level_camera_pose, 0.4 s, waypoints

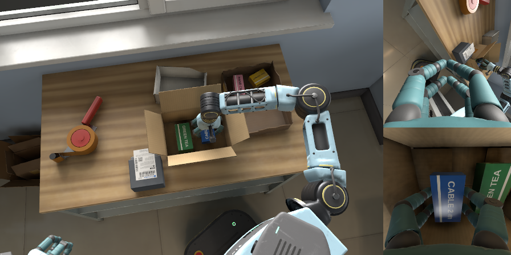R 65 1094 411, 0 100 0, -99 0 -16, 49, tips 19 -31 131, 19 34 131, -19 34 131, -19 -32 131. L -350 887 -8, 24 82 52, 34 -57 75, 0, tips 19 5 130, 19 -8 131, -19 -7 130, -19 6 130. Base. Camera 1156, 0 93 36, 100 0 0
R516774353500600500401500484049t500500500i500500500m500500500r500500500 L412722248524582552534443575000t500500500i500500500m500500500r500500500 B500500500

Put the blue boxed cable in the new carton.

R516781353500600500401500484035t500510498i500484497m500484497r500513497 Lt500498499i500503498m500503499r500496499
